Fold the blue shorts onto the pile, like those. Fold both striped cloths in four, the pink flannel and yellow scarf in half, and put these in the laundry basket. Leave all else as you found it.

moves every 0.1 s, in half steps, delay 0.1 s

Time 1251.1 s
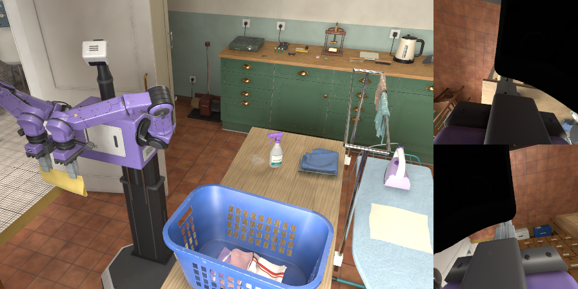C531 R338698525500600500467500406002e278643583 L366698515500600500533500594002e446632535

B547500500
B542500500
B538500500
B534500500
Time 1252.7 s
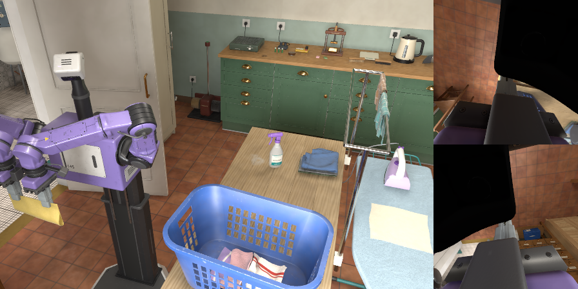C531 R333698489500600500474500403002e270643543 L362698481500600500527500596002e441632509

R503500499 L503500499500498500500 B509500548
B510500554
B511501559
B511501564
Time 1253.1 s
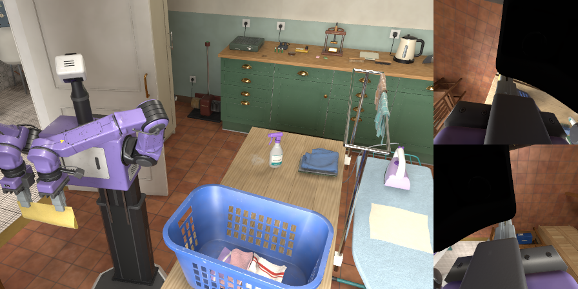C531 R344698481500600500487500401002e275643528 L374698477500600500513500599002e449632514

B512501567
L502500501 B513501571
B514501575
R502500501 B514501579
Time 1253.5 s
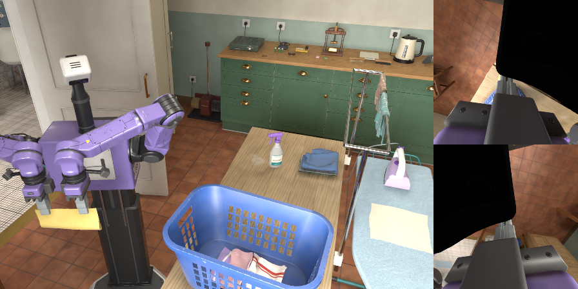C531 R365698472500600500507500400002e287643504 L395698474500600500493500600002e460632526

B515501581
B515501582
B516501583
B516501585
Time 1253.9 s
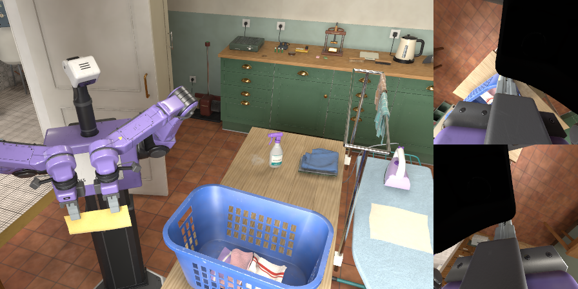C531 R394698466500600500534500406002e314643474 L423698477500600500466500594002e472632547

B515501585
B515502584
B515502582
B515501580
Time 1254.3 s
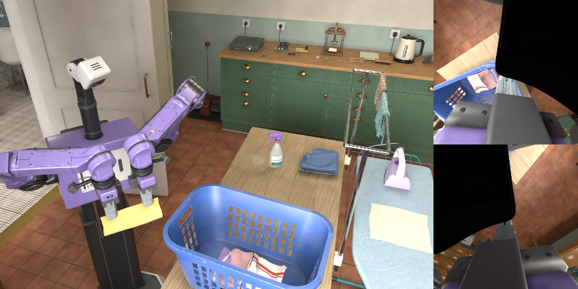C531 R422698469500600500557500418002e343643456 L447698486500600500443500582002e477632567

B514501577
B514501575
B513501572
B512501568
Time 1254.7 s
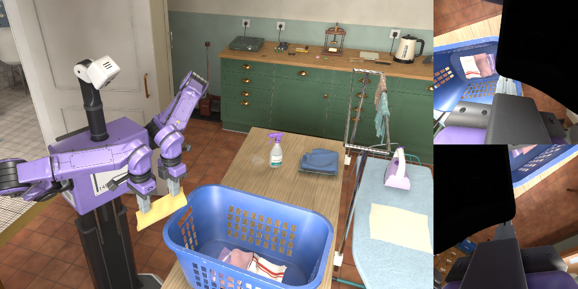C531 R446698477500600500574500433002e372643446 L467698500500600500426500567002e477632584

B512501563
B511501558
B510501552
B508501546
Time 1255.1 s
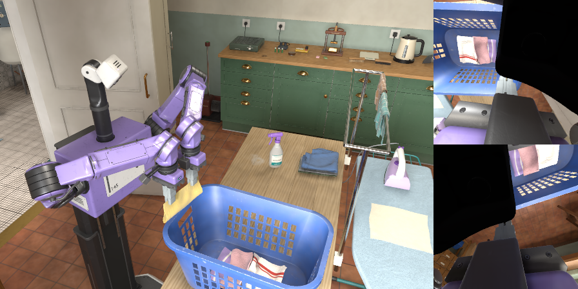C531 R462698487500600500584500446002e390643444 L479698512500600500416500554002e475632595

B507501540
B506501534
B505501528
R499500497 L499500497 B504501521
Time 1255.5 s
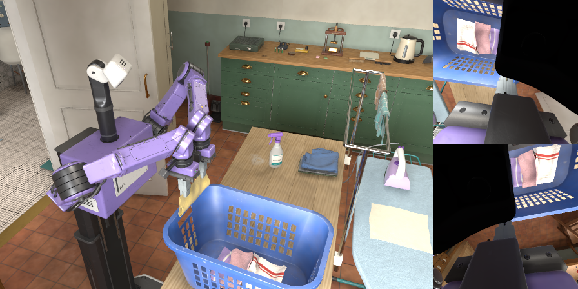C531 R474698496500600500591500458002e409643444 L486698524500600500409500542002e472632606

B503501514
R497500497
hold
L496498498
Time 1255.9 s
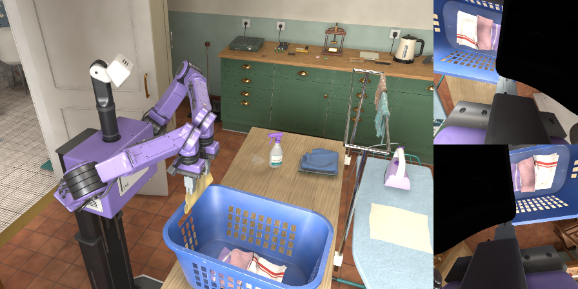C531 R477698498500600500592500461002e412643444 L489698526500600500408500539003e471632608

hold
hold
hold
hold
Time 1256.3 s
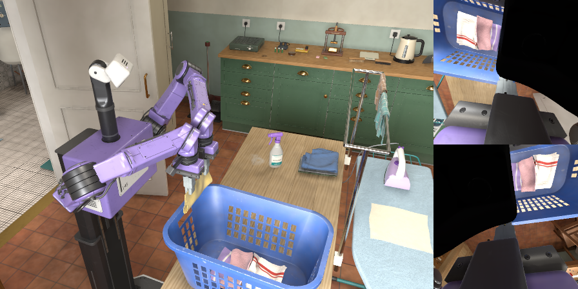C531 R476698498500600500592500461002e412643444 L488698526500600500408500539003e471632607

hold
hold
R503510503501508503500 L504510502501492503500 B500500500
R507522508501518503500 L507522503501484503500
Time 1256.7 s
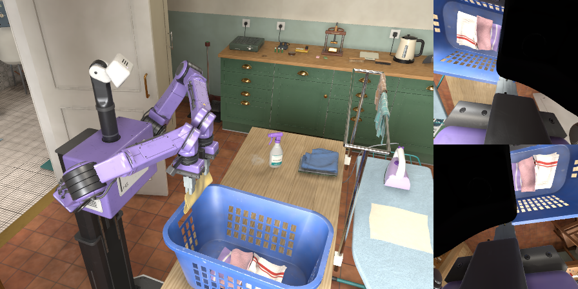C531 R476698498500600500592500460002e413643444 L488698526500600500407500538003e471632607

R513534510502526505500 L513534506502476505500
R516542509502532505500 L515542507502472505500
R516554509504536506500 L515552505503468508500
R515564507504540506500 L516562503503466508500
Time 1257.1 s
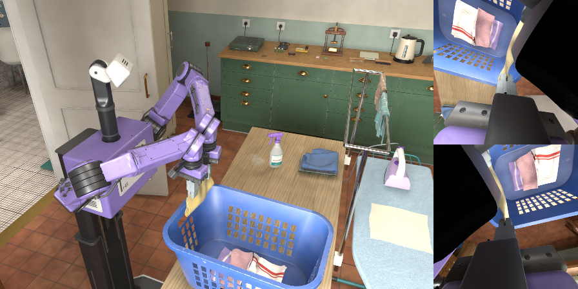C531 R478704500497600501584504445002e415643446 L490704527497600501403497524003e472633606

R515574505505542509500e529520504 L518574499505464509500
R518580499504542511500e532526502 L519582498505464509500
R517588497505536513500e539534502 L518588495508466512500
R518592495504530515500e540538503 L516592494509472513500
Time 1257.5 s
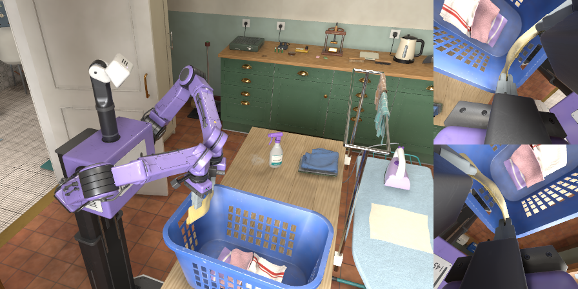C531 R481718501491599505566510426002e420647447 L493719527490599503400490501003e475635602

R515590496504524515500e540542503 L514590493509476513500
R513586495504520515500 L514584493508480512500
R511578494503518512500 L511578494506482511500
R509566495504516511500 L509568495507486510500
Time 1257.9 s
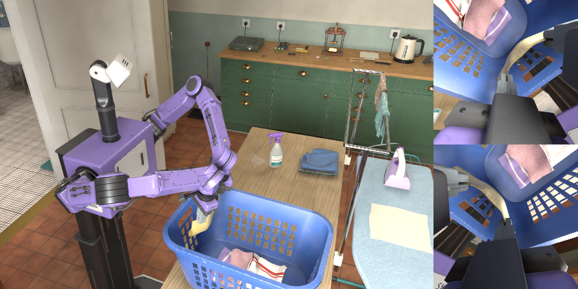C531 R485737500481598511551519416002e430656448 L496737525479598507403481484003e483644592

R506542496 L503544497505490504500
hold
R499502497
hold
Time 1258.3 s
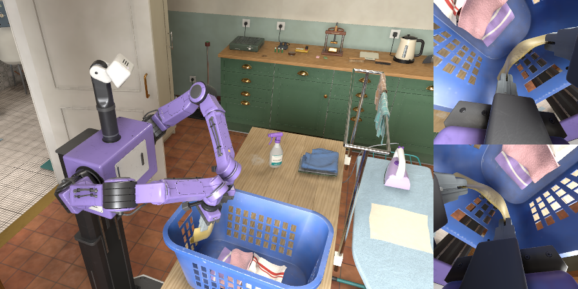C531 R486743499479597513547521414002e432659449 L497743525477597508405479479003e485647589

R498498499
hold
hold
L502498501
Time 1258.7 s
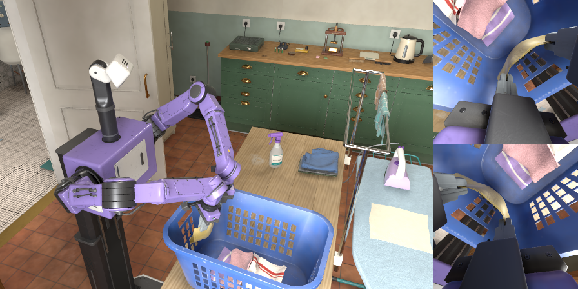C531 R485743499479597513547521414002e432659449 L497743525477597508405479479003e485647589

hold
hold
Re500476520
Re497450545 Le504504506
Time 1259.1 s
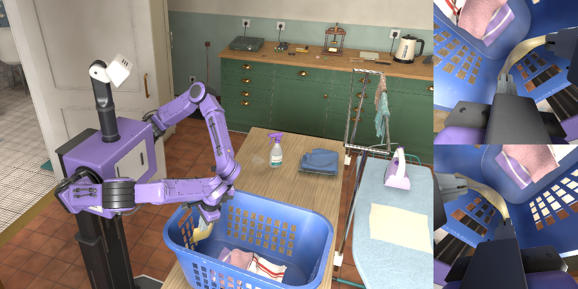C531 R485743499479597513547521414002e432658449 L497743525477597508405479479003e485647589

R500498500e496434566
Re496436575
Re495442582
Re495450583
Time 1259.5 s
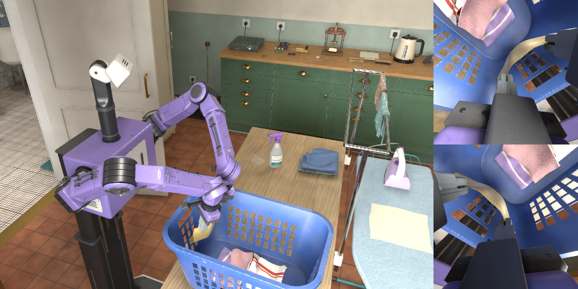C531 R485743500479597513547521414002e431649459 L497743525477597508405479479003e486647589

R500498496e497466565
hold
hold
hold
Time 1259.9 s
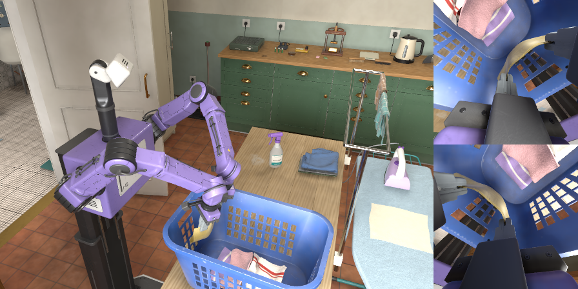C531 R485743499480597513547521414002e431642470 L497743525477597508404479479003e486647589

hold
R496516500501500503500 L497516503501500503500
R492536503502500505500 L494536504502500505500
R492550503501500507500 L493550506504500506500
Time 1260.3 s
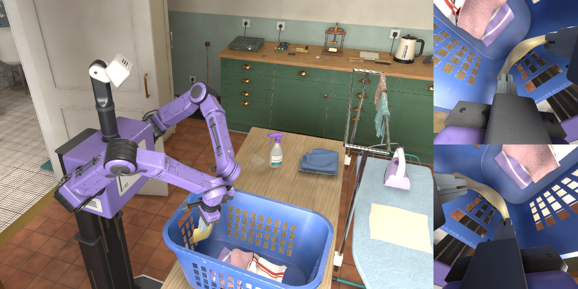C531 R485745500478597513547522414002e432644470 L496745525476597508405478479003e487649588

R495554502501500507500 L496554505504500506500
R493556501503500508500 L496556505504500506500
R492558503504500506500 L496558505504500506500
R493560501504500506500 L497560503503500508500
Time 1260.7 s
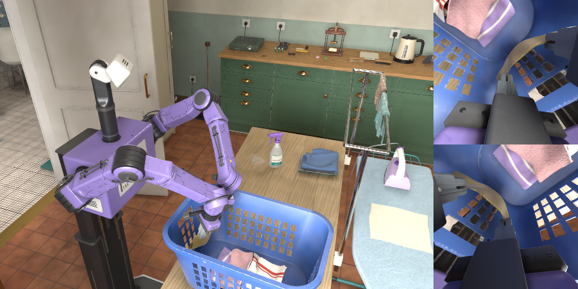C531 R484756500474595515545526415002e437650470 L495756526471595510406474478003e490655585

R496564500503500508500 L497564503503500508500
R497568501503500508500 L499568502503500508500
R498570499503500508500 L499570502503500508500
R498572499503500508500 L499572502505500509500e518560480
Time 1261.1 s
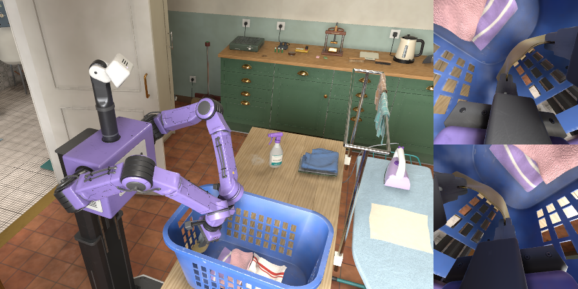C531 R483768500469594517544530415002e443659470 L495768526466593512407469478003e493664581

R498574499505500509500 L499572502505500509500e516564479
R501576498504500511500 L504574502505500509500e515570478
R504574495504500511500 L507574499505500509500e509570476
R515562491503500508500 L516562494e506566477
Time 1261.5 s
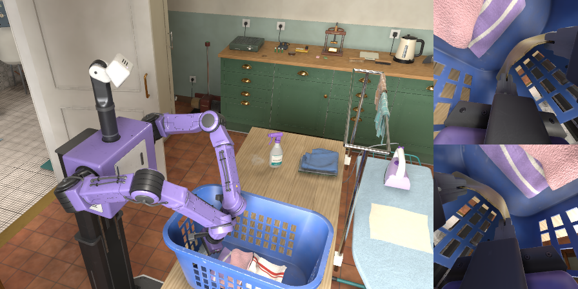C531 R484782500463591520542535416002e448672470 L495782526460591515410464477003e496676576

R524548487 L527548490
R532536484 L535536485500500500500
R537530482 L539530483
R537530482499500497500 L539530483
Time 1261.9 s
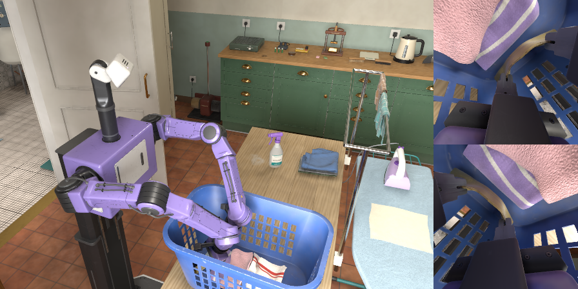C531 R489790498461590521541537417002e450683471 L501790523459590516410463477003e496686573

R535532481497500497500 L538530484500500496500
R529530485498500495500 L532530488498500495500
R524526487496500494500 L527526490497500492500
R518522489497500492500 L521522492495500491500
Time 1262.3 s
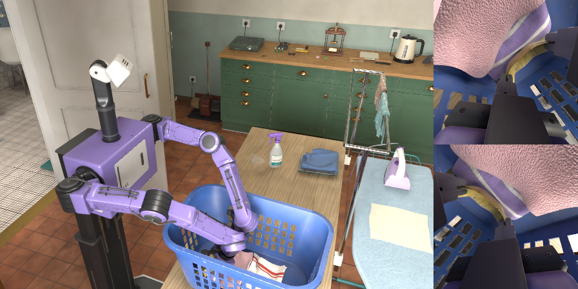C531 R495795495464591520542535416002e451691473 L507795520461591515409465477003e494693569

R515520491497500492500 L517518492497500492500
R510512493 L511512496498500495500
R503508497496500498500
R501502498 L504502502
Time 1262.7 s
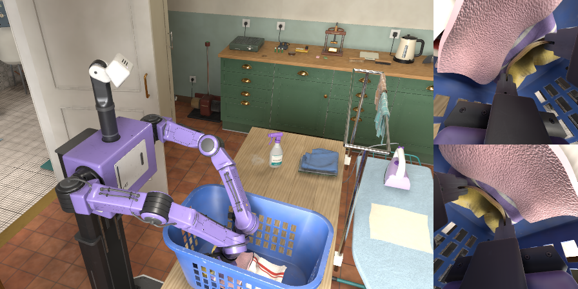C531 R497798494467593518544532416002e451693473 L509798519464593513408468478003e494695568

hold
hold
hold
hold
R501500498499502497510 L502500501499500497510
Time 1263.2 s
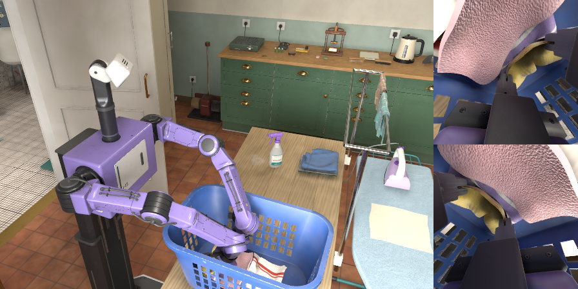C531 R497798494467593518544532416002e451693474 L509798519465593513408468478003e494695568

R502500496497502497507 L504500502498500495507
R503500497498500495500 L505498498498500495500
R505498498498500495506 L506498496498500495506
R508496497497500492500 L507496494497500492500
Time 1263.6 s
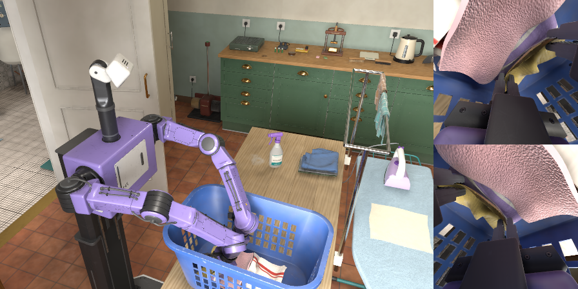C531 R498798493470594517544529415013e451692473 L510798519467594512407471478014e494694569

R511496496495500491508 L509496495495500491507
R513492495494500489500 L514490493494500489500
R517484492493500486500 L517484492493500486500
R517474492493500481500 L519474493491500481500
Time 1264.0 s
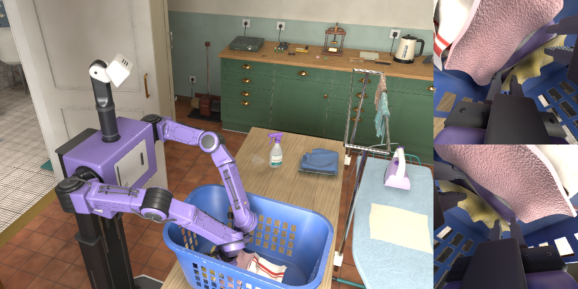C531 R500796492477596514546523414021e451688474 L512796518474596509405476479021e494690569

R514464493491500481500 L515466496491500481500
R508454497491500481500 L508454497491500481500
R503448499493500486500 L503448499493500486500
R497446501495500491500 L497444501495500491500
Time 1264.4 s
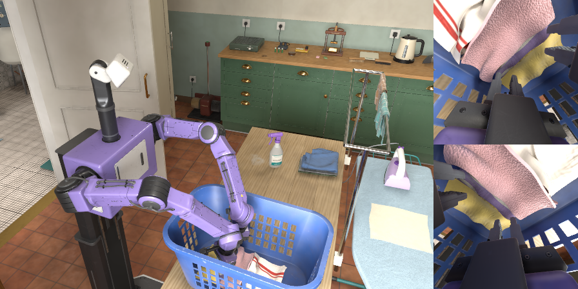C531 R502789492488599508548513413021e450676474 L514789517486599504403487480021e494678571

R492444503498500495500 L492444503498500495500
R489444504 L489444504e493450519
R489446506499500497500 L489448506499500497500e494456522
R491464505 L491464505
